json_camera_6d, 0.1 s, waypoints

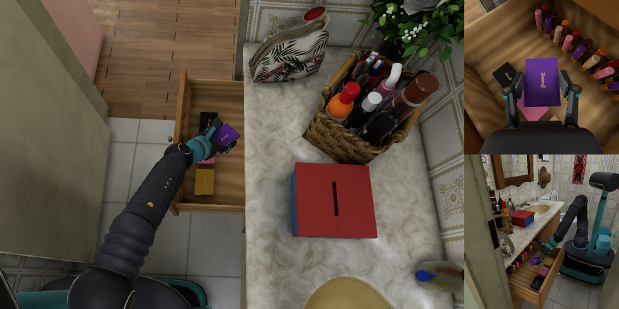R -26 -57 1039, 49 -28 82, 74 64 -22, 62. Camera 1062, 4 -36 -93
{"arm": {"position": [-0.026, -0.057, 1.039], "rotation": [0.464, -0.714, -0.524, 0.735, 0.641, -0.221], "gripper": 0.062}}

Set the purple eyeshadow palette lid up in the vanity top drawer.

{"arm": {"position": [0.011, -0.044, 1.106], "rotation": [0.461, -0.716, -0.525, 0.742, 0.635, -0.215], "gripper": 0.052}}
